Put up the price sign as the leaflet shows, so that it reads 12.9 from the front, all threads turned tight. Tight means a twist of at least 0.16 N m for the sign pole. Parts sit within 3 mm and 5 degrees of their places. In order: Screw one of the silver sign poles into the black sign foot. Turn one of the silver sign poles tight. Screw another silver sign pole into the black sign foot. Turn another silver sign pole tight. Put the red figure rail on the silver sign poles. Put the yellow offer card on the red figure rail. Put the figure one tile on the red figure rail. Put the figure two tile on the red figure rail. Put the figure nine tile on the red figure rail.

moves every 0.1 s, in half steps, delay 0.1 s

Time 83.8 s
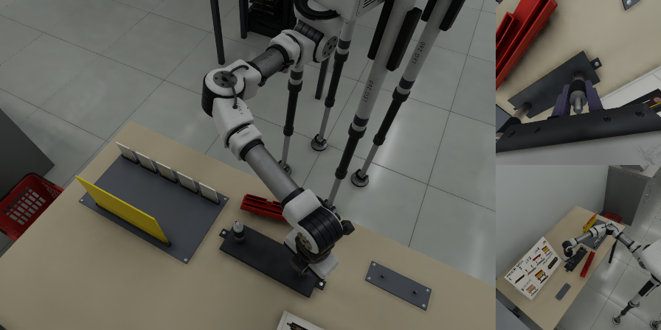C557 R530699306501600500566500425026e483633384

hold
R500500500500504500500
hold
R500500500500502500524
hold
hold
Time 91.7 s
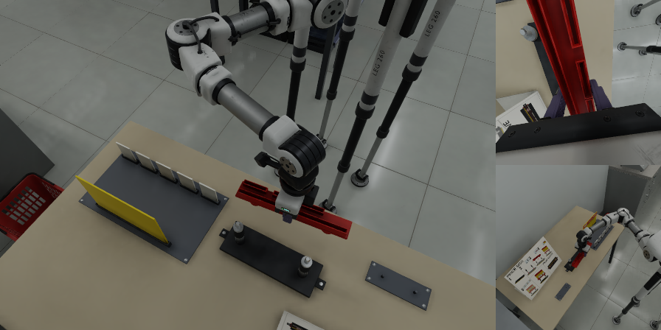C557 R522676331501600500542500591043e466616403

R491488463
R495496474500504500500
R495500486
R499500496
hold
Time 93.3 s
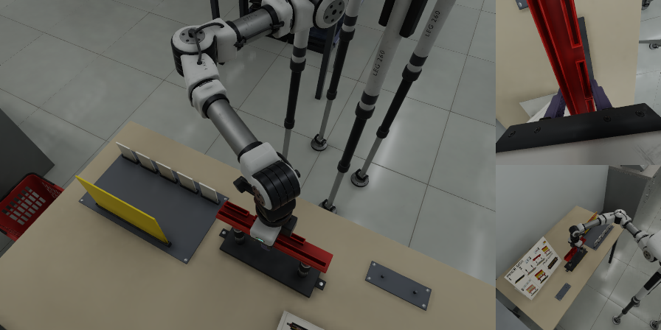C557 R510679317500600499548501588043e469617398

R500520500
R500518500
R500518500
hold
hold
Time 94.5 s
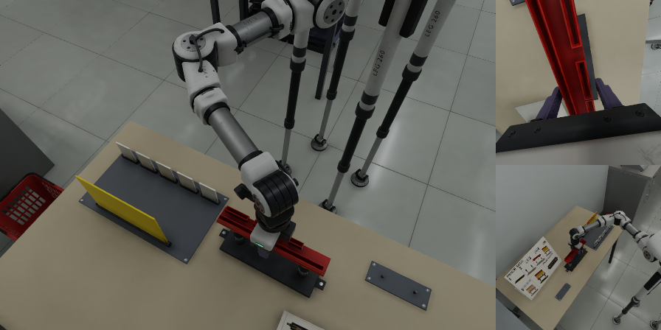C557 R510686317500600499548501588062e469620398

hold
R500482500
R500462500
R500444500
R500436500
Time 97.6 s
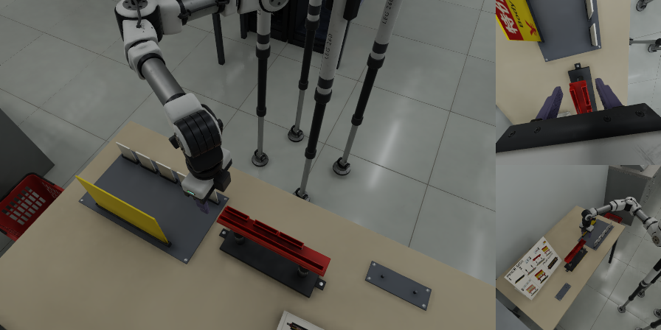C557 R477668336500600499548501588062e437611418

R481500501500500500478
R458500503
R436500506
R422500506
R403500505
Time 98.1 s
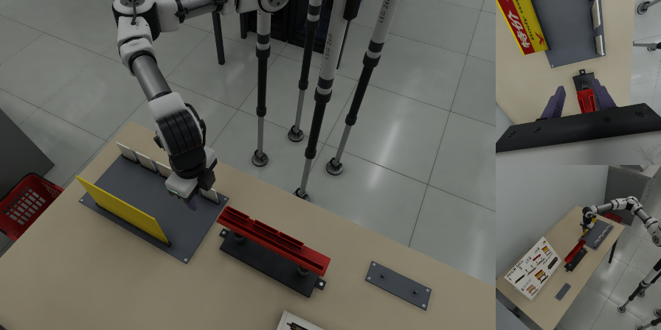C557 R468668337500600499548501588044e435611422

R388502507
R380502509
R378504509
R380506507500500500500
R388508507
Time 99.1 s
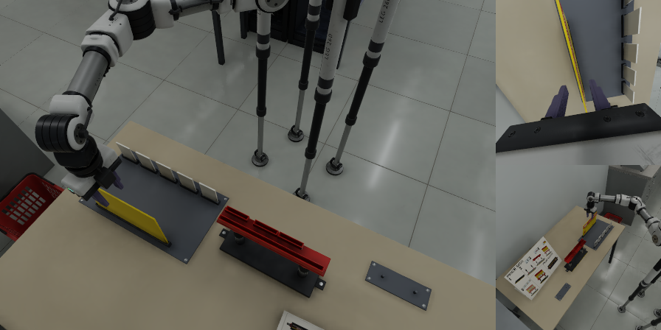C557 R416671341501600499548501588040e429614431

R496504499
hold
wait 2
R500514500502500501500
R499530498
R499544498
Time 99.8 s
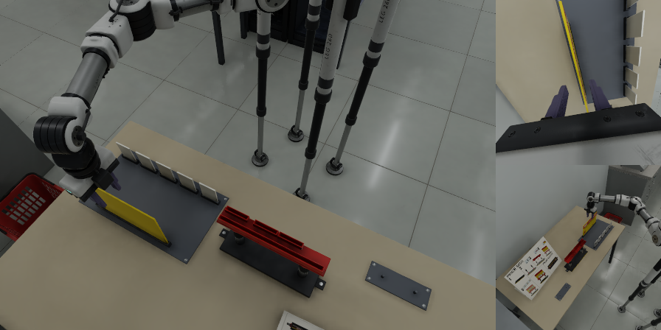C557 R415673341500600499548501588040e429616431

R500546500
R500540500
R500530500
R500516500
hold
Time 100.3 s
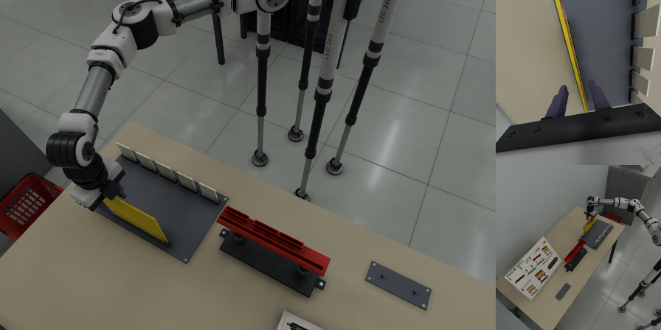C557 R414684340500600500548500588040e430621430

hold
R502500501500500500460
hold
R500500500
hold
hold
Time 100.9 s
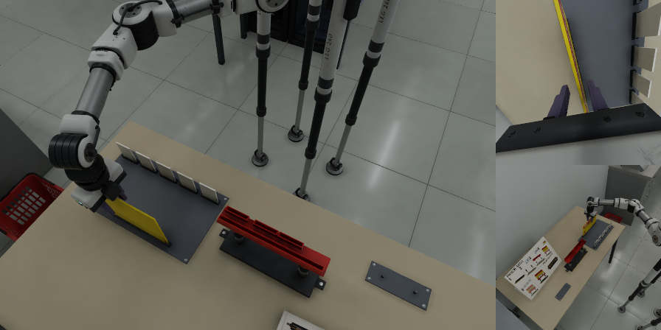C557 R414684340500600500548500588028e429621430

hold
hold
hold
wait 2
R500482500
R502462499
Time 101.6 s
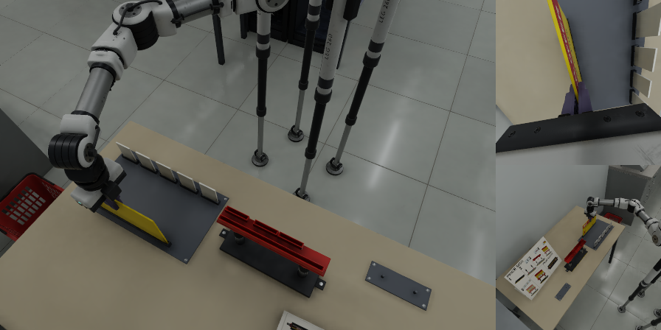C557 R414684340500600500548500588003e429621430

R514450495
R532446490
R554444483
R574444478
R585446477
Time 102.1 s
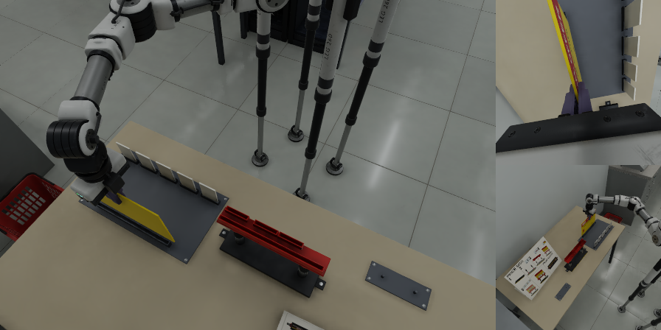C557 R423671338500600500548500588003e430615429

R588448474
R590450474
R592452473
R592452473
R592452473
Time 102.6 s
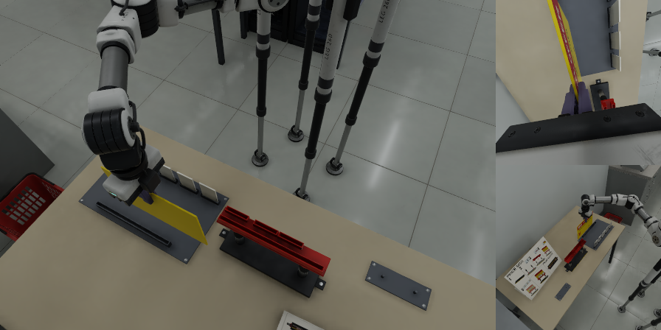C557 R447657331500600500548500588003e435607422

R592454473
R594456473
R594458473
R595460471
R597466472
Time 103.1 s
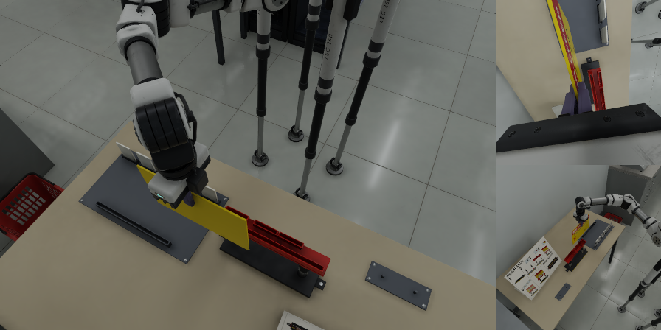C557 R472645324500600500548500588003e445600411

R597470472
R598476472
R597484472
R585496475498500501500
R570506479
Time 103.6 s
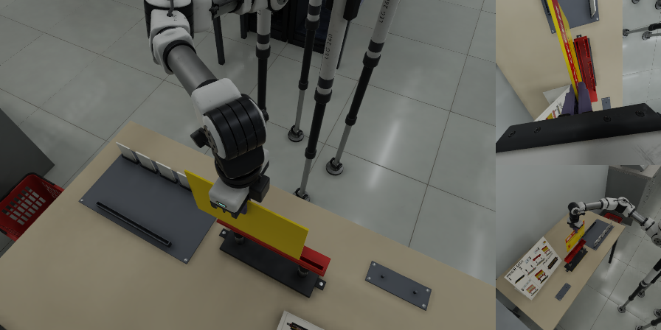C557 R498639316500600500548500588003e460597399

R549512486
R532514490
R516510496
hold
R500500500
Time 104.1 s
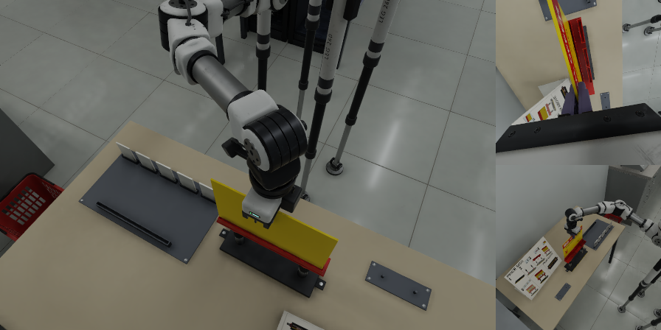C557 R508642313500600499548501588003e467598394

hold
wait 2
R500502500
R499506502502500499500
R498510501
R498510501
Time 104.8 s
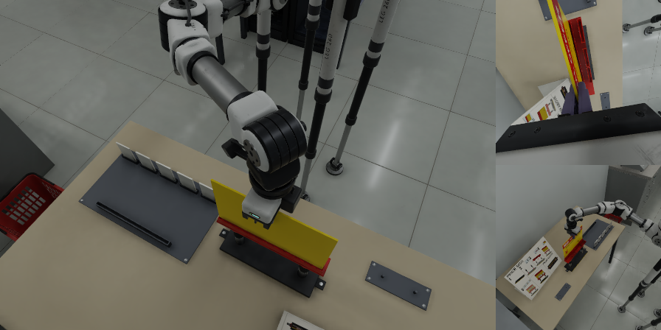C557 R508643313500600500548500588003e467598394

R498510501
R499510502
R500512500
R498512499
R498510499
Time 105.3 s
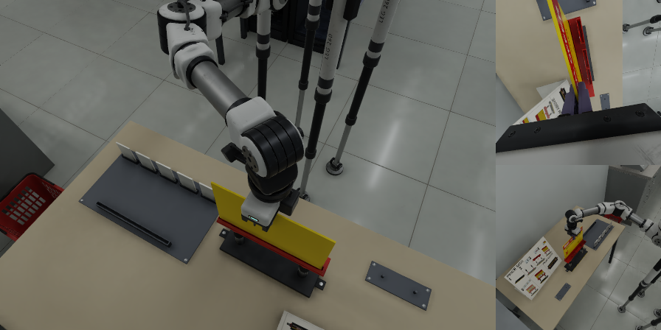C557 R508646314500600500548500588003e466600394

R498510501
R499512502502500501500
R500512500
R498512499
R498512499
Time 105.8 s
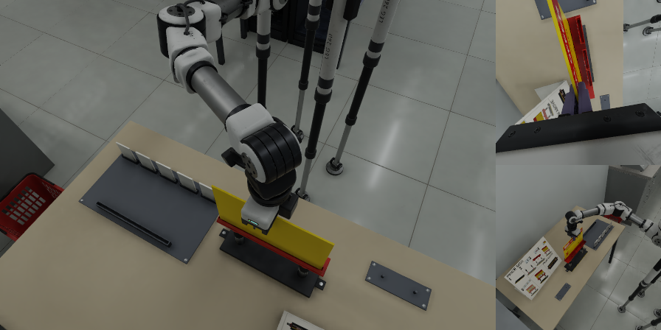C557 R508649314501600501548499588003e466601393

hold
R500500500500500500500
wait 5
R500500500500500500510
R499500502500500500506
hold
hold
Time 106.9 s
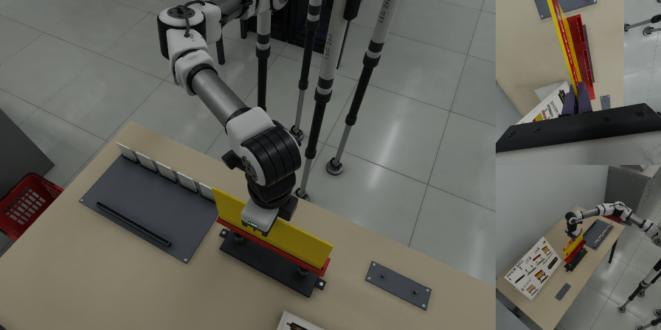C557 R508650314501600501548499588003e466602393

hold
hold
hold
hold
hold
hold
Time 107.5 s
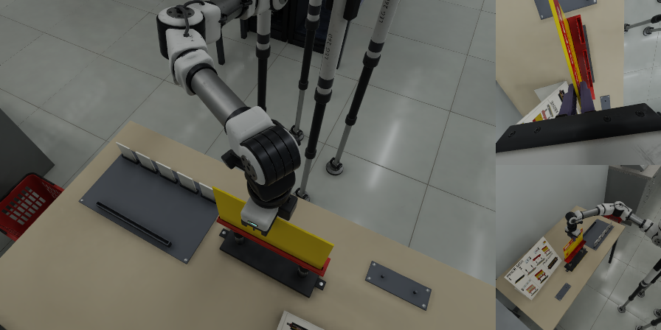C557 R507650314501600501548499588009e465602394

hold
R500492500
R500482500
R501474498
R500472500
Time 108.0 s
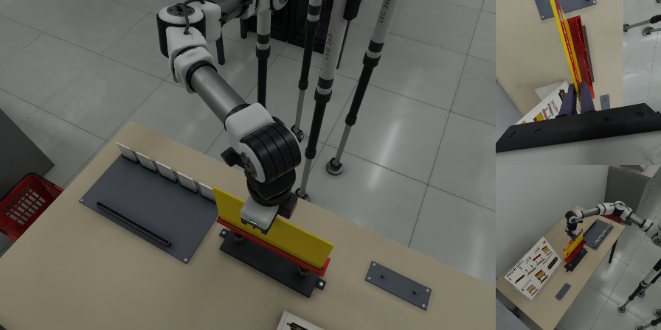C557 R508647314501600501548499588009e466601394

R500472500
R500472500
R500472500
R500472500
R500478500
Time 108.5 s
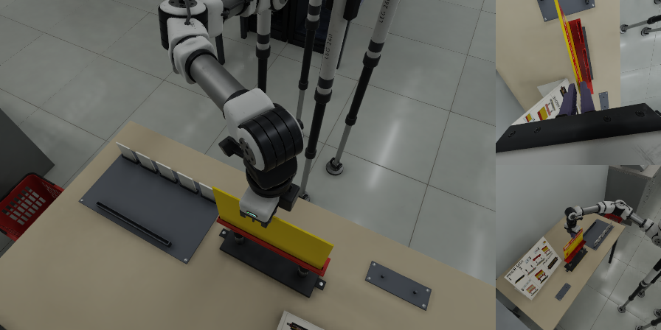C557 R507640314501600501548499588009e467597394

hold
hold
hold
hold
R498486508499496502500
R495474519501492502500
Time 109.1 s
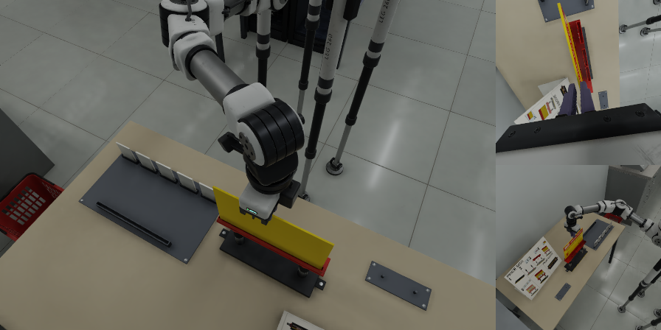C557 R507638314501600501548499588009e468596394

R487476542501484504500
R477486564502476507500
R464500581502466509500
R455516591501458511500
R442534592501454513500
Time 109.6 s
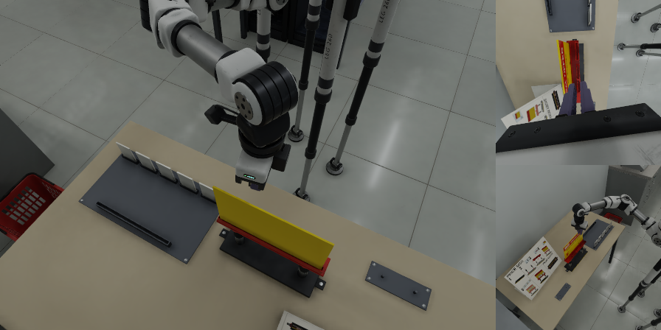C557 R501634329494600500527501596009e458592402

R432548585501454513500
R426558577499452512500
R423562571497452512540
R420566566497454512540
R421566562495456511540
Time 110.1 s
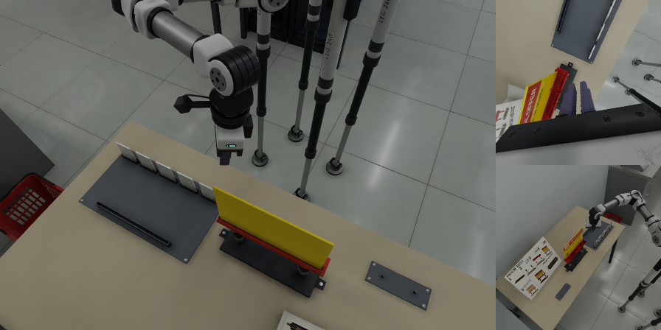C557 R483648350483598493483505598009e437596423

R422568558495456511540
R421570556494454513540
R421572556494454513539
R422570554495456511500e469544610
R422570552495458511500
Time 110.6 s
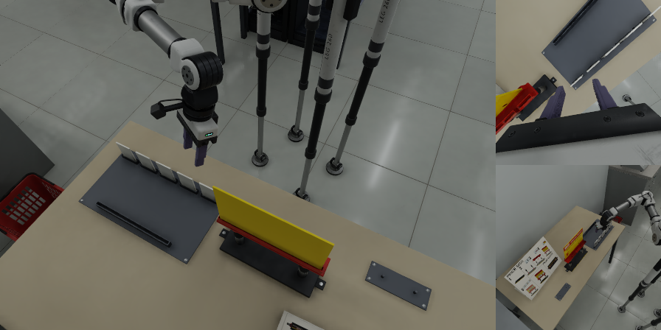C557 R461667365478595479444505583060e424605450

R424572552495458511500
R429570547493460511500
R435564541494462509500
R446558533496470507500
R456550525498476508500
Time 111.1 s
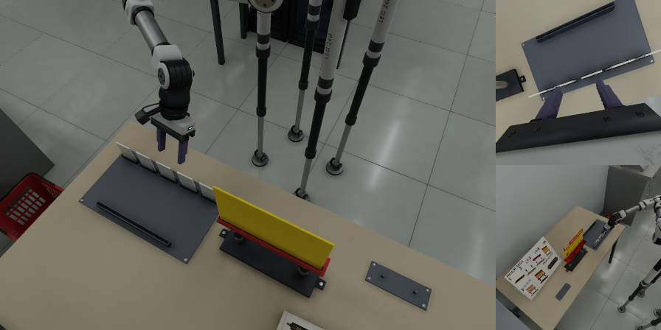C557 R442685378479592466417503556063e421615479

R469538515498484506500
R482528506499492502500
R492516500
R496504499500500500500
hold
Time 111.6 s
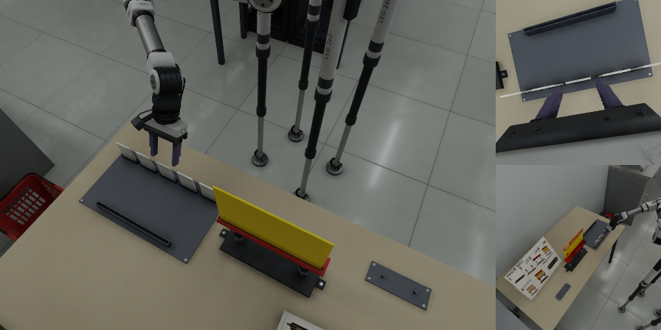C557 R436693380480591463412500548063e422619487

hold
hold
R496516493e498516493
R492530485
R492534483
R493526488
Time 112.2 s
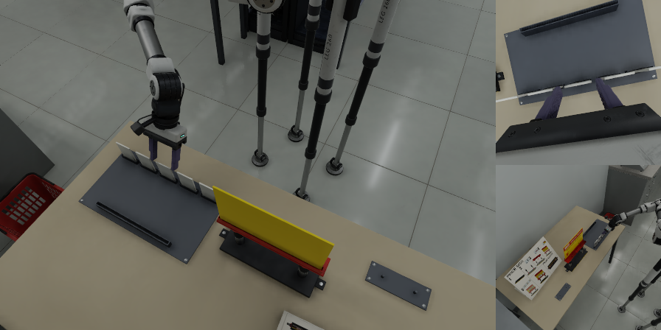C557 R435697378480591463412500548063e422622485

R495514495
R499504498
hold
R502500501499500502484
hold
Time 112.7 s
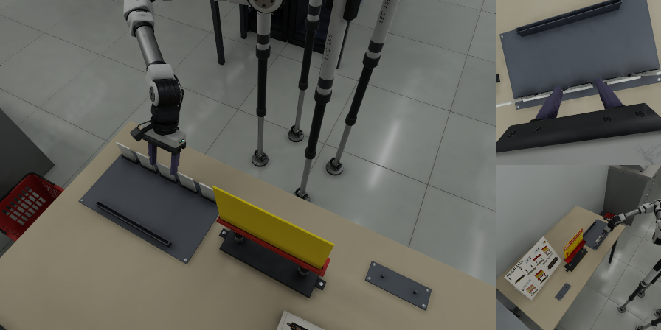C557 R434700377480591463412500548063e422624483

R500500500
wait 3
R500500500500500500495
hold
hold
R500482500
R500464500
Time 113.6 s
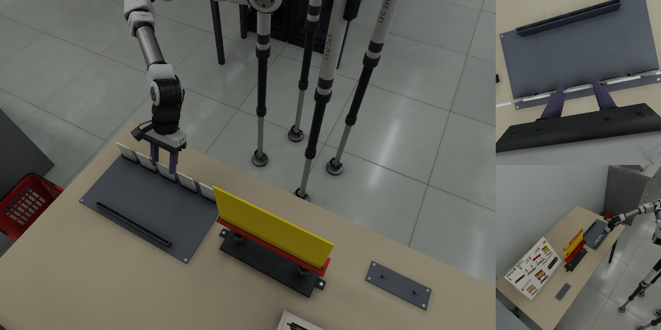C557 R435700377479590463412500548051e422624483

R501446498
R503432497
R508414494e502460501
R518402488e502456494
R531398477e502444478
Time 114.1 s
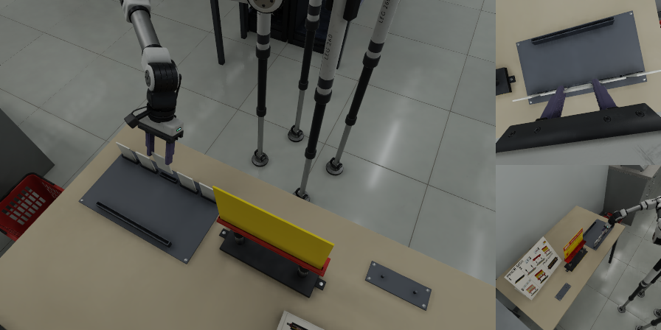C557 R435684376479590463412500548051e422615484

R546404467
R566420455501500498500
R579438444
R589456437
R594470434
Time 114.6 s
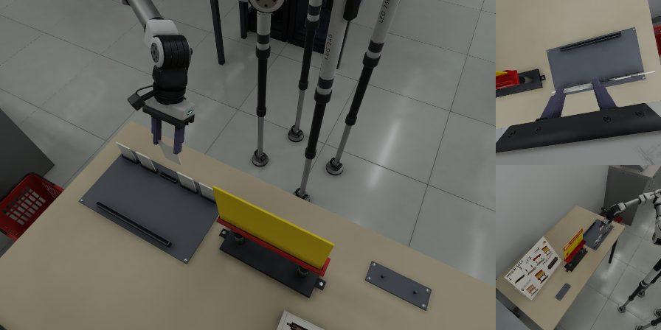C557 R450661367480591463412500548051e423601470

R597482433
R597488433
R597494433498500499500
R597496433e542498389
R599498433e550502391
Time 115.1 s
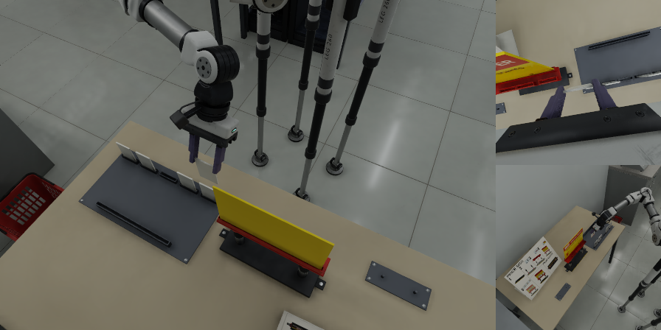C557 R475656349480591463412500548051e429595440

R599502433e559502394
R597504431e566502400
R595502430e571508405
R590504433e572508416
R584508435e574510425
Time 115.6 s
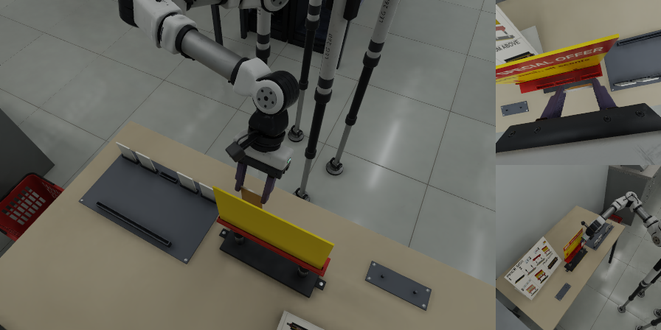C557 R502656330480591463412501548051e445596412

R569508442
R553508450
R535508462
R522508473
R510504486
